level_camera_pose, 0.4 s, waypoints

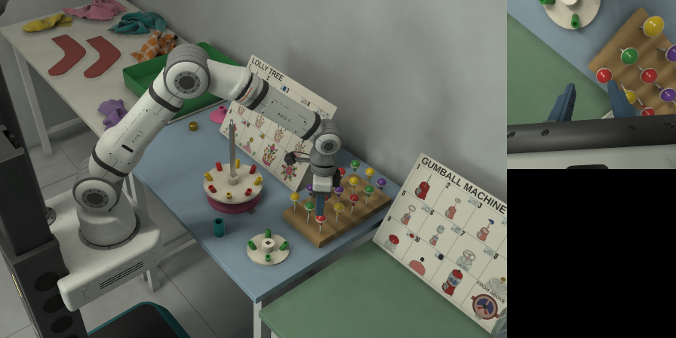R 178 1028 1098, 0 100 0, 11 0 99, 43. Base. Camera 1191, 0 64 77, 100 0 0
R544757524500600500511500599043 B500500500

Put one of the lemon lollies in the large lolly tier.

R569758556501597522511478597043
